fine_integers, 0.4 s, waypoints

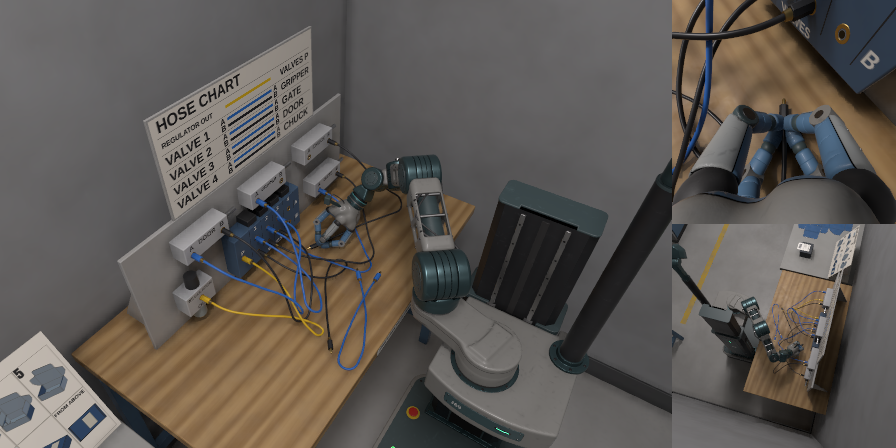R -129 -589 20, 58 -37 -73, -82 -31 -49, 4, tips 0 -10 153, 9 0 153, 0 13 155, -13 0 155. Base. Camera 788 41 1146, -62 -39 -69, -54 84 1
-12879,-58917,2024,-22099,17984,-11253,416,0,-990,15338,905,0,15267,0,1326,15498,-1333,0,15507,0,0,0

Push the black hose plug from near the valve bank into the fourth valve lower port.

-13091,-58818,3988,-21972,17889,-11597,0,0,-1264,15497,1076,0,15340,0,1025,15323,-1063,0,15356,-3,-1,2
